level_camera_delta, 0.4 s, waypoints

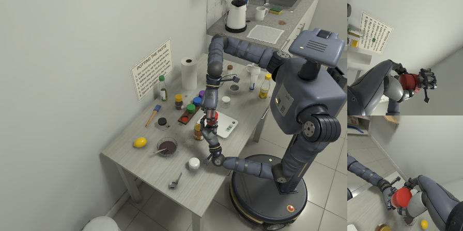R 125 876 803, 0 100 1, -28 1 -96, 50, tips 13 14 124, 24 79 125, 6 79 125, -10 42 56, -22 42 51. L 121 911 801, 26 -93 27, 72 1 -69, 42, tips 18 -17 124, 23 -74 126, 6 -74 126, -10 -43 56, -22 -42 51. Base. Camera 1957, -5 73 68, 100 7 0

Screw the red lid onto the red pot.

R500500499500587500485t505536490i498481496m500482495r500499500l501499501 L500499499500500500485t500464489i498518495m500517494r500500500l501500501
